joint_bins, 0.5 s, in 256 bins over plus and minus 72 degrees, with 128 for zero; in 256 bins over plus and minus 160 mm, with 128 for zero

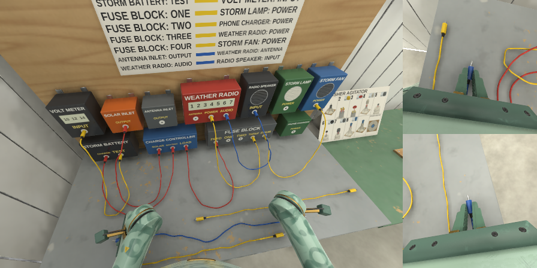R joints -14 12 -10 114 13 -119 131, 282 -354 846, 10 -57 -81, -99 -16 0, 12. L joints -20 -3 -15 114 2 -127 148, 216 271 838, -5 58 -81, 100 8 0, 11. Torso joints 440. Base. Head 0 47. Camera 115 0 1476, 68 0 -74, 0 -100 0

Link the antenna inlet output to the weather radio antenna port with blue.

133 129 108 142 130 120 113 0 134 131 120 136 131 121 113 0 128 128 128 128 128 128
